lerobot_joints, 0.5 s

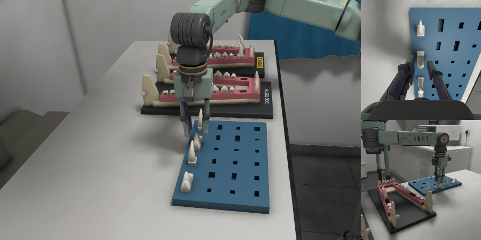R joints 21 104 -90 95 -76 89 -14, 699 242 75, 0 0 -100, -100 4 0, 30. Torso joints 617. Camera 599 960 538, 16 -84 -52, -99 -15 -7
{"j1.pos": 21.2, "j2.pos": 103.9, "j3.pos": -90.3, "j4.pos": 94.9, "j5.pos": -76.1, "j6.pos": 88.6, "j7.pos": -14.0, "grip.pos": 25, "t1.pos": 617.0}

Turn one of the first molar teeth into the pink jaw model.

{"j1.pos": 21.1, "j2.pos": 101.4, "j3.pos": -93.0, "j4.pos": 95.7, "j5.pos": -78.8, "j6.pos": 86.0, "j7.pos": -13.6, "grip.pos": 25, "t1.pos": 617.0}
